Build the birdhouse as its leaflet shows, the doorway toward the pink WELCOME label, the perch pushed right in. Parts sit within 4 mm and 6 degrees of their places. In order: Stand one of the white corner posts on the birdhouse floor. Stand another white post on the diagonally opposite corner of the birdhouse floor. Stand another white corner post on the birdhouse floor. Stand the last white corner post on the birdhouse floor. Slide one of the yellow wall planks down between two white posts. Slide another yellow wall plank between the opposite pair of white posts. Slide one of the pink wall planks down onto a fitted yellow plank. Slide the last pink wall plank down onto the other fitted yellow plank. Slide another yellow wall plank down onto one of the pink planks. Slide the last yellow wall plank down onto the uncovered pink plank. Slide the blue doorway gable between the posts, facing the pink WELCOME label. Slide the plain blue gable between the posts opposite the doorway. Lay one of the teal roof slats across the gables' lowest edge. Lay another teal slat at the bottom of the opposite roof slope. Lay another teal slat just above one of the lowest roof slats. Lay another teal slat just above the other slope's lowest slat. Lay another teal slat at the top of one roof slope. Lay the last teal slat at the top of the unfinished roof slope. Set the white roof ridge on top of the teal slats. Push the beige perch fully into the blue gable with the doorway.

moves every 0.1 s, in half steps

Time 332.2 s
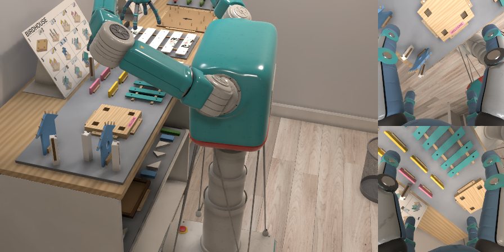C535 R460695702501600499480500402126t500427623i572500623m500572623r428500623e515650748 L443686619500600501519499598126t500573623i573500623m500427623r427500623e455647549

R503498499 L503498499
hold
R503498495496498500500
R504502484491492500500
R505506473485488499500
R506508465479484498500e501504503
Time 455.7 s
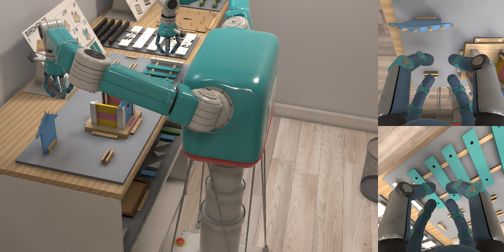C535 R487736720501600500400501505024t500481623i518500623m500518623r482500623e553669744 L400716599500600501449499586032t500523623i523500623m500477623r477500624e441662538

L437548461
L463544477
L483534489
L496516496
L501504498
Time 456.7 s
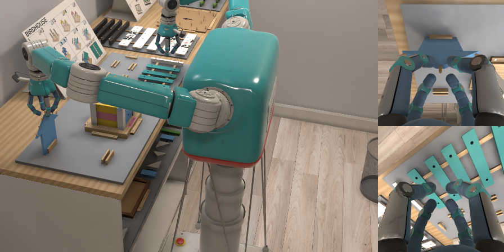C535 R487736720501600500400501505024t500481623i518500623m500518623r482500623e553669744 L390729593499600501449499586023t500519622i518500621m500482621r482500621e438670538

L502534501t500495498i493500497m500507497r508500497
L503532499t500501502i503500502m500497502r497500502
L503524499t500499500i498500500m500502500r502500500
L503512499t500503502i504500502m500496502r496500502
Lr497500501
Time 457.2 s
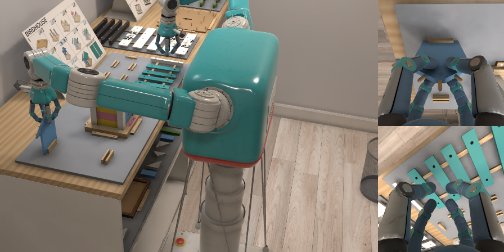C535 R487736720501600500400501505024t500481623i518500623m500518623r482500623e553669744 L390736593499600501449499586022t500518622i517500622m500483622r484500622e438674538

hold
hold
Lt500495500i496500501m500504501r504500501
hold
L502496501t500494500i495500500m500505500r505500500
Lt500495500i494500500m500506500r506500500
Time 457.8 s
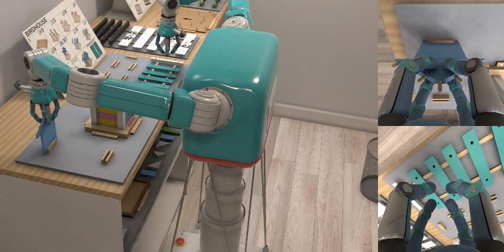C535 R487736720501600500400501505024t500481623i518500623m500518623r482500623e553669744 L390736593499600501449499586016t500514623i515500623m500485624r485500623e438674538

Lt500495500i494500500m500506500r506500500
Lt500499500i494500500m500506500r506500500
Lt500496498i494500497m500506497r506500497
Lt500489494i486500491m500515491r515500491
Lt500483490i478500485m500522485r522500485
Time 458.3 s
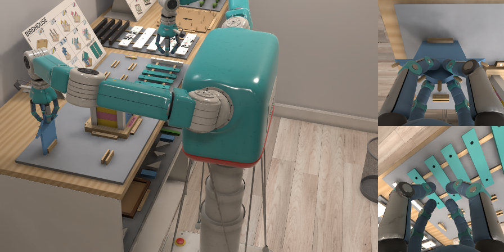C535 R487736720501600500400501505024t500481623i518500623m500518623r482500623e553669744 L390736593499600501449499586010t500512623i512500623m500488623r489500623e438674538

Lt500483489i476500483m500524483r524500483
L503490499i477500485m500523485
L501476498t500484490m500522485r522500485
L504456504
L510436512
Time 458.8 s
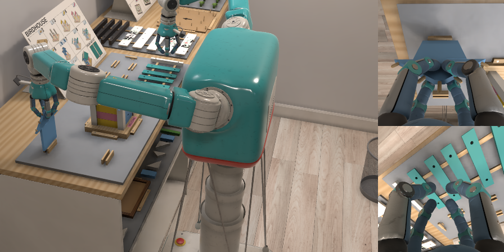C535 R487736720501600500400501505024t500481623i518500623m500518623r482500623e553669744 L391730594499600501449499586008t500511622i511500623m500489623r489500623e438672538

L524424528
L544424547
L560430564e518452536
L566436574e520456544
L567444576
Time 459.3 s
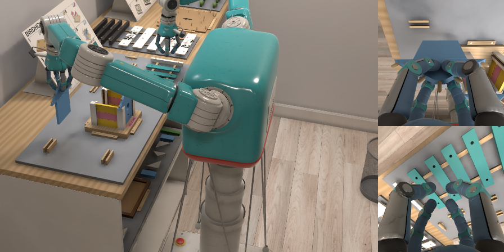C535 R487736720501600500400501505024t500481623i518500623m500518623r482500623e553669744 L402714607499600501449499586008t500511622i511500623m500489623r489500623e442661546

L571450581
L572458584
L574464585
L568474577
L560486567
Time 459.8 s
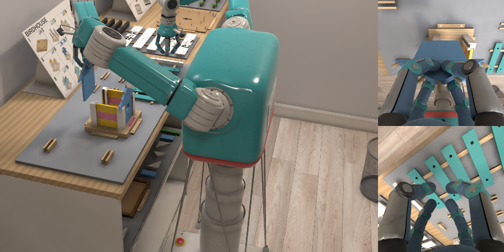C535 R487736720501600500400501505024t500481623i518500623m500518623r482500623e553669744 L422704631500600501450499586008t500511622i511500623m500489623r489500623e448655562

L544500549
L528512530
L513514513
hold
L502500501
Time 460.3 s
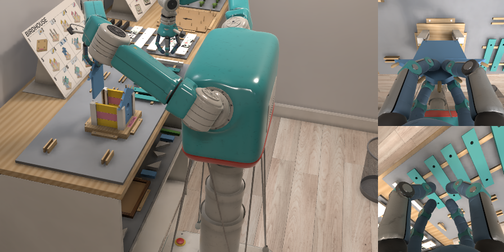C535 R487736720501600500400501505024t500481623i518500623m500518623r482500623e553669744 L427706636500600501450499586008t500511622i511500623m500489623r489500623e451656568

hold
L501498498
L501500498
L500506500499500497500
L502512501
L502514501
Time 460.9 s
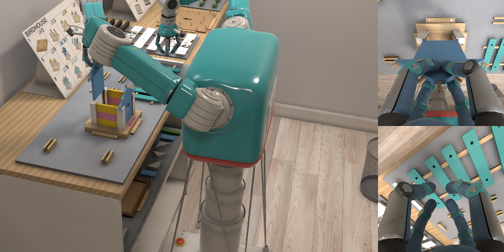C535 R487736720501600500400501505024t500481623i518500623m500518623r482500623e553669744 L427708637501600500450500586008t500511622i511500623m500489623r489500623e450658568

L501522498
L501536498
L503548499
L502554501
L503556499
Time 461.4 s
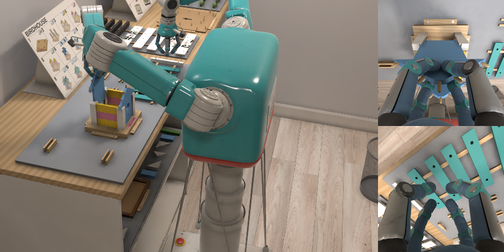C535 R487736720501600500400501505024t500481623i518500623m500518623r482500623e553669744 L427719637501600500449500586008t500511622i511500623m500489623r489500623e448662567

L503556499t500485491i477501485r522501485
L503550499i477501485r522501485
L503536499i477501485r522501485
L503520499i477501485r522501485
Li477501485r522501485
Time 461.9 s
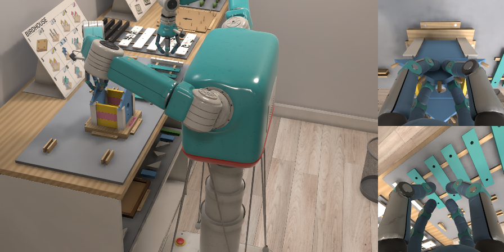C535 R487736720501600500400501505024t500481623i518500623m500518623r482500623e553669744 L427731637501600500449500586008t500511622i511500623m500489623r489500623e446668567

L502500501i477501485r522501485
Li477501485r522501485
Li477501485r522501485
Lt500492496i488501494m500512494r512501494
Lt500499500i499500500m500501500r501500500
Lt500501500i501500500m500499500r499500500
Lt500503500i503500500m500498500r498500500
Lt500504499i503500499m500497499r497500499
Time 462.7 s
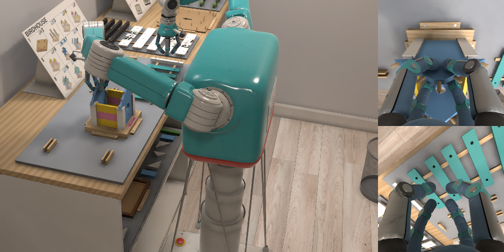C535 R487736720501600500400501505024t500481623i518500623m500518623r482500623e553669744 L427731637501600500449500586013t500513623i513500623m500487623r487500623e446668568

Lt500506499i506500499m500494499r493500499
Lt500506500i507500500m500493500r493500500
Lt500504500i505500500m500495500
Lt500501501r498500501
hold
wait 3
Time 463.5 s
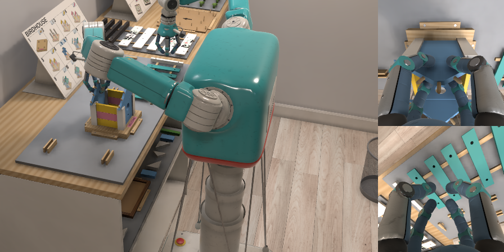C535 R487736720501600500400501505024t500481623i518500623m500518623r482500623e553669744 L427731637501600500449500586026t500519623i520500623m500480623r480500624e446668568

L501478498
L501458498
L500434500
L500422500
L502428501
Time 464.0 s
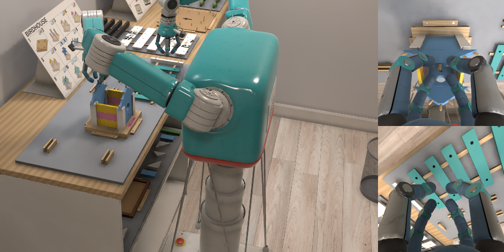C535 R487736720501600500400501505024t500481623i518500623m500518623r482500623e553669744 L427719637501600501449500586026t500519623i520500623m500480623r480500624e448663567

L503448499
L501470498
hold
hold
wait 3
L502498501
